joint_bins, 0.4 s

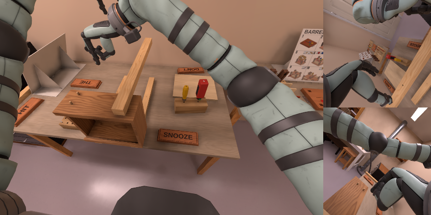R joints 97 7 -40 67 115 -78 6, 432 235 1177, -10 33 -94, -1 94 33, 0, tips 17 36 68, 15 37 103, 5 37 63. L joints 101 52 -44 44 142 -114 -39, 634 237 1241, 38 1 -93, 2 100 2, 63, tips 13 -1 105, 18 -77 106, 4 -77 106. Torso joints 249. Base. Head 8 44. Camera 136 10 1369, 62 10 -78, 13 -99 -2

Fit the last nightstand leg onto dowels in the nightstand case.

128 128 128 128 128 128 128 0 128 128 128 128 128 128 128 128 128 128 128 128 128 128 128 128 202 128 128 128 128 128 128 128 128 128 128 137 184 128 128 128
